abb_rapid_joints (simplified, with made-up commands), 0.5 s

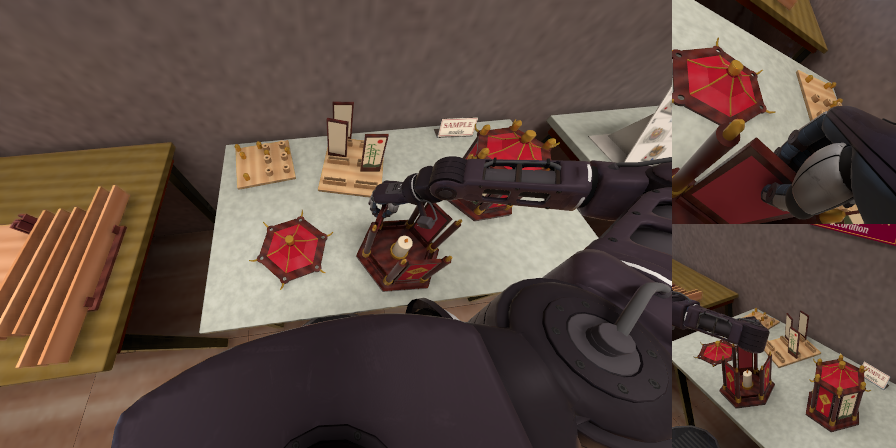R joints 76 76 -105 126 66 -33 4, 381 -191 193, 2 -1 -100, 60 80 0, 6, tips 13 28 105, 20 47 105, 6 46 106, -8 35 49, -18 34 45. Torso joints 751. Base. Camera 113 -17 693, 46 -10 -88, -21 -98 0
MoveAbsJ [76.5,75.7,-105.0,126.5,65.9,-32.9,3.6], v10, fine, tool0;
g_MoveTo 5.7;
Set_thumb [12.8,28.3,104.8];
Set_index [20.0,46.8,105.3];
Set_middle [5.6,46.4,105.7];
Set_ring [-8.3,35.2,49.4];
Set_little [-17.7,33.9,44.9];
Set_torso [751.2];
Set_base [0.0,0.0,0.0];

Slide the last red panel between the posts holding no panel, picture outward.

MoveAbsJ [74.8,75.0,-105.4,125.3,64.0,-31.4,4.1], v30, fine, tool0;
g_MoveTo 0.0;
Set_thumb [13.2,35.3,102.8];
Set_index [19.3,43.4,104.1];
Set_middle [5.2,41.9,103.8];
Set_ring [-8.4,35.3,48.9];
Set_little [-17.7,34.3,44.5];
Set_base [0.1,0.0,0.0];
